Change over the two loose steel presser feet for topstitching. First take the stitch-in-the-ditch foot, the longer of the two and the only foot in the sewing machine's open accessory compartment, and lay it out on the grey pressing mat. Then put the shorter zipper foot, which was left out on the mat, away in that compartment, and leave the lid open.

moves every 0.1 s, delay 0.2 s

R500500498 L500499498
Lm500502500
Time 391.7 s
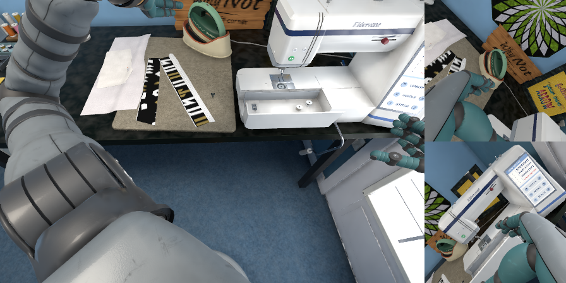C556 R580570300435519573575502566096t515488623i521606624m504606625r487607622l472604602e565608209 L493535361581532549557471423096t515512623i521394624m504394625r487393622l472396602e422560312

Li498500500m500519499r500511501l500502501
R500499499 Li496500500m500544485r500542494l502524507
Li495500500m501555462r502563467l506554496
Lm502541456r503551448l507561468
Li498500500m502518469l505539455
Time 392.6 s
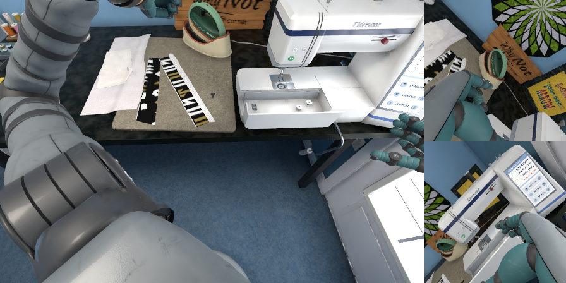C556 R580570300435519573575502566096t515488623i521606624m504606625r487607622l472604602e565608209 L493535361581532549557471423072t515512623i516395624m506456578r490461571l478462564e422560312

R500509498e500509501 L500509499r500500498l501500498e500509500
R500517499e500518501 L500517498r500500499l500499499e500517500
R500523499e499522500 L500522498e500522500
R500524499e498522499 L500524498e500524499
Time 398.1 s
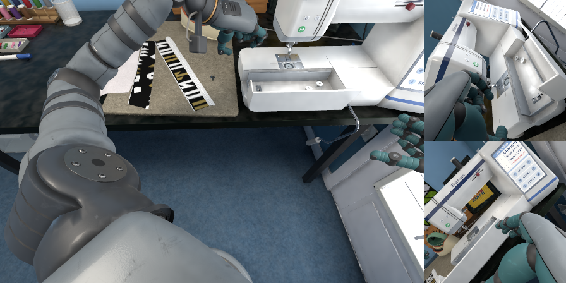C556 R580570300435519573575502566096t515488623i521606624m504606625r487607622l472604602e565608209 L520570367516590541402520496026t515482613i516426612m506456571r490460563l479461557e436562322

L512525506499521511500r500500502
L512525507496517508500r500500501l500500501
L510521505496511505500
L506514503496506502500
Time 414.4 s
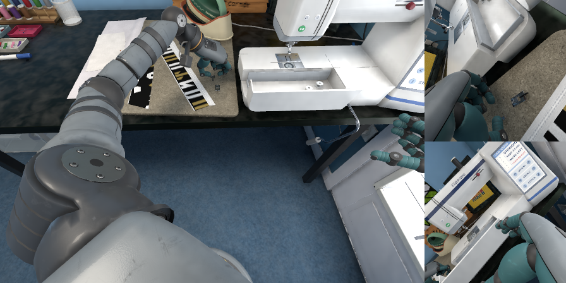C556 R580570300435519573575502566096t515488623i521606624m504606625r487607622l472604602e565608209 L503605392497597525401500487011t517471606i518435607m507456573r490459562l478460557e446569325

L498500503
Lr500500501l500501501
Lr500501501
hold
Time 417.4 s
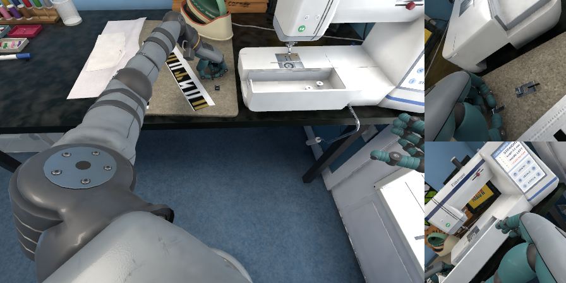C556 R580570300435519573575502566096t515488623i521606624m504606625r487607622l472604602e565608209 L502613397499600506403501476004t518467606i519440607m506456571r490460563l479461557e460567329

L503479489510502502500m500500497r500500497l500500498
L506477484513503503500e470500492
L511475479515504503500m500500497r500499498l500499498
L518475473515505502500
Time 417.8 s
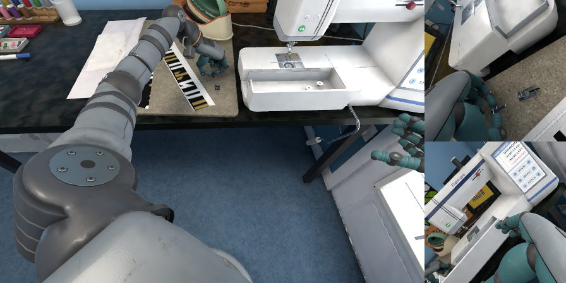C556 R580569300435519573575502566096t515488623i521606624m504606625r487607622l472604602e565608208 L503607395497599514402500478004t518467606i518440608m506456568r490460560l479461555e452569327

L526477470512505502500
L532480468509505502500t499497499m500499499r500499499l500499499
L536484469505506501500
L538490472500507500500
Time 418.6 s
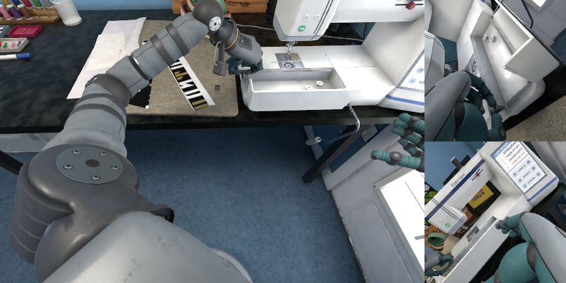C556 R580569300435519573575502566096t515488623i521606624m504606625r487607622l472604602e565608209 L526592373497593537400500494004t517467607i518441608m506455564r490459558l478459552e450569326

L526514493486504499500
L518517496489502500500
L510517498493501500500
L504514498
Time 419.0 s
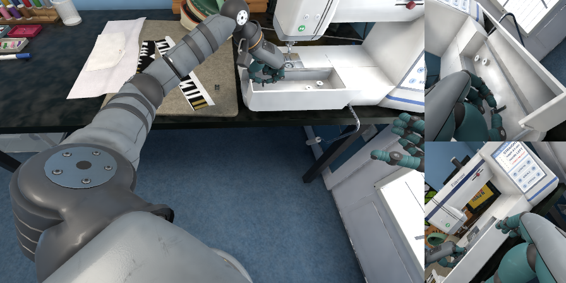C556 R580569300435519573575502566096t515488623i521606624m504606625r487607622l472604602e565608209 L540596369500598518400500502004t517467607i518441608m506455564r490459558l478459552e466571328

L500509499
L499504499
hold
hold
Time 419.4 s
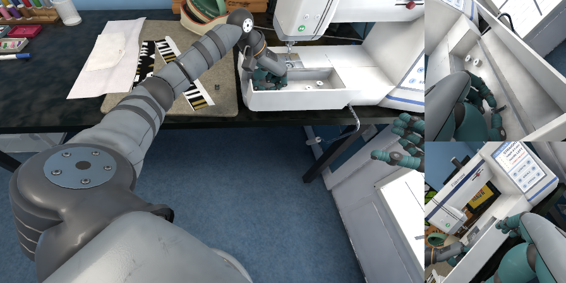C556 R580569300435519573575502566096t515488623i521606624m504606625r487607622l472604602e565608209 L544603368500600509400500503004t517467607i518441608m506455564r490459558l478459552e470572328

Lt500498499i500502499r500499500
Lt500499500i500501500r500499500
Lt500501500i500499500r500501500
Lt500502500i500498500r500501500
Lt500503501i500497500
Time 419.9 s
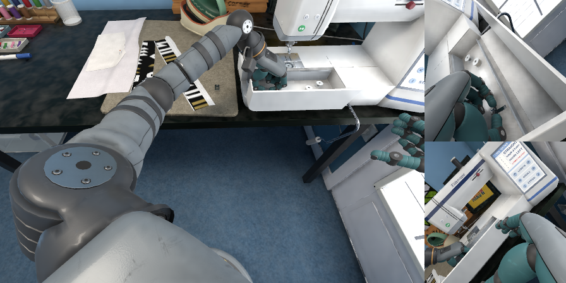C556 R580569300435519573575502566096t515488623i521606624m504606625r487607622l472604602e565608209 L544604369501600510400500503005t517468607i518441608m506455564r490458558l478459552e470572328

Lt500504501i499496500
Lt499509500i498490500m500501503r500500502l500501502
Lt499509500i498490500m500500506r500500504l500501504
Lt500508500m500501507r500501503
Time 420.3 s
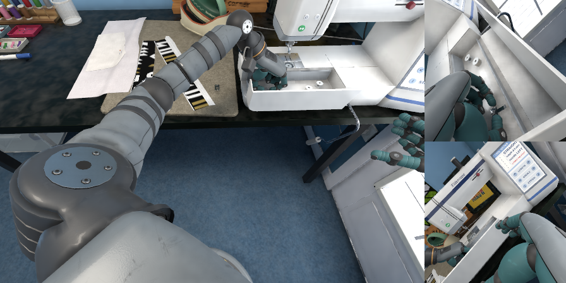C556 R580569300435519573575502566096t515488623i521606624m504606625r487607622l472604602e565608209 L544604369501600510400500503008t517470607i518438607m506455564r490459558l478459552e470572328

Lm500500506r500500502l500500503
L500496499t500500499i500500501m500500504r500500505l501501504
L499489499t501493498i501507498m500500501r500500503l501501502
L495481498503502500500t501485496i502514495m500500497r499500500l501500499
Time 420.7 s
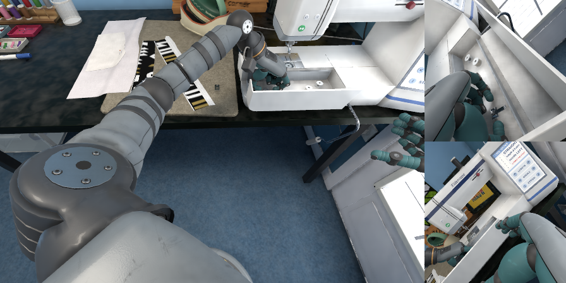C556 R580569300435519573575502566096t515488623i521606624m504606625r487607622l472604602e565608209 L544604369501600510400500503020t516478607i517429607m506456571r490460561l478460556e470572328

L490475496509506499500t502481494i503517492r500500497
L485470495513508498500t500504502i499495503m500500502r500500502l500500501
L480467493514509498500i498489505m500501503r500500502
L477464491514509499500
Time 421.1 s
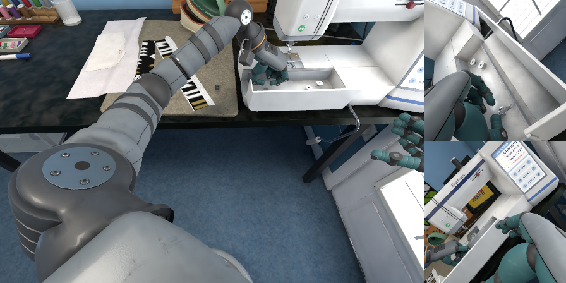C556 R580569300435519573575502566096t515488623i521606624m504606625r487607622l472604602e565608209 L542597368502599516400500507001t518465603i519442603m507456570r490460563l479460557e467570328

L475460489512507499500m500500501r500500501l500500501
L474459488509506498500
L475461487507505498500r500500501
L479467489506503499500
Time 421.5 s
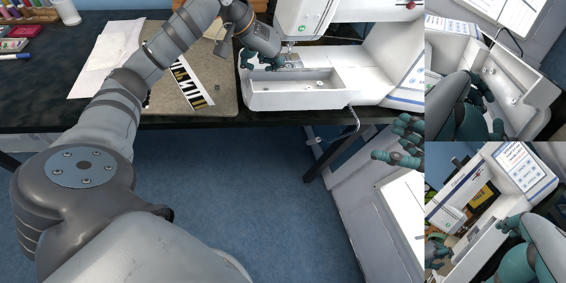C556 R580569300435519573575502566096t515488623i521606624m504606625r487607622l472604602e565608209 L534583366507594534402500519015t517475606i517431608m507457573r490460565l478461559e456566328

L485476492504502500500
L491486495
L497494497
L500499498500500500500
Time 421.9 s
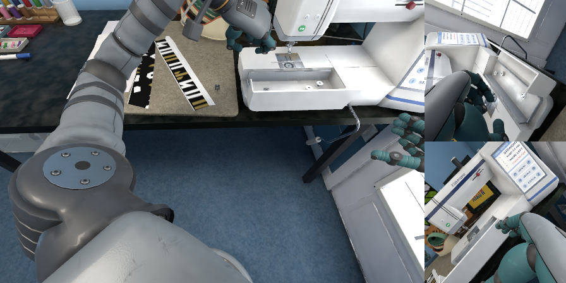C556 R580569300435519573575502566096t515488623i521606624m504606625r487607622l472604602e565608209 L523567362511589544403500525017t517475607i517431608m507457574r490460566l478461559e448561328

hold
hold
hold
hold
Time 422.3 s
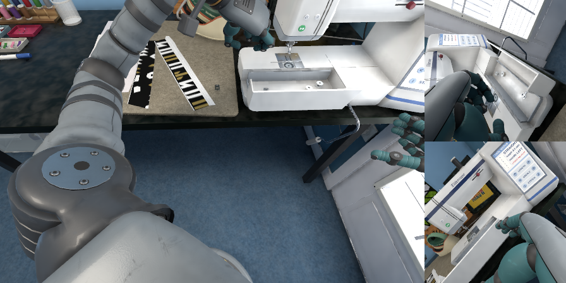C556 R580569300435519573575502566096t515488623i521606624m504606625r487607622l472604602e565608209 L522565362511589544403500526017t517475607i517431608m507457574r490460566l478461559e448561328

hold
hold
hold
hold
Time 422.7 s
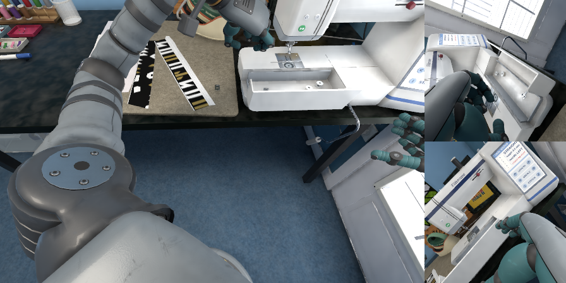C556 R580569300435519573575502566096t515488623i521606624m504606625r487607622l472604602e565608209 L522565362511589544403500525017t517475607i517431608m507457574r490460566l478461559e448561328

hold
hold
hold
hold
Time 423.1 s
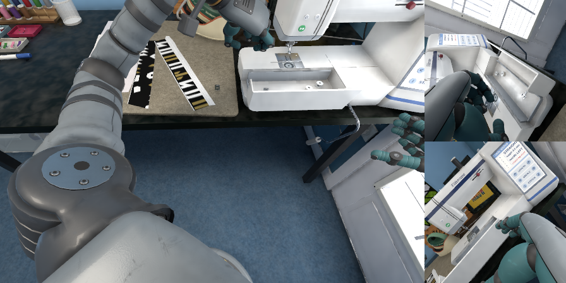C556 R580569300435519573575502566096t515488623i521606624m504606625r487607622l472604602e565608209 L522565362511589544403500525017t517475607i517431608m507457574r490460566l478461559e448561328

done
